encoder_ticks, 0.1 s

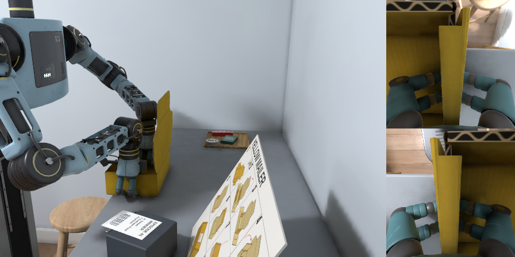R joints 23 15 -64 100 29 -97 -22, 324 -9 -3, -2 0 -100, 5 100 0, 4, tips 19 -10 107, 19 9 106, -19 9 106, -19 -10 106. L joints 26 58 -64 115 50 -77 -38, 336 231 -4, -2 0 -100, 5 100 0, 5, tips 19 11 107, 19 -11 107, -19 -11 106, -19 11 106. Torso joints 743. Base. Camera 563 -948 501, -4 96 -28, 100 5 0
2315,2214,1316,3184,2372,942,1799,4,19,-10,107,19,9,106,-19,9,106,-19,-10,106,2345,2710,1323,3361,2617,1175,1611,5,19,11,107,19,-11,107,-19,-11,106,-19,11,106,743,0,0,2048

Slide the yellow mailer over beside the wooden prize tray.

2340,2203,1338,3150,2389,941,1784,0,19,-4,103,19,-1,97,-19,-2,96,-19,1,96,2388,2659,1328,3297,2637,1146,1563,0,19,8,105,19,-9,105,-19,-8,104,-19,8,105,743,0,0,2048
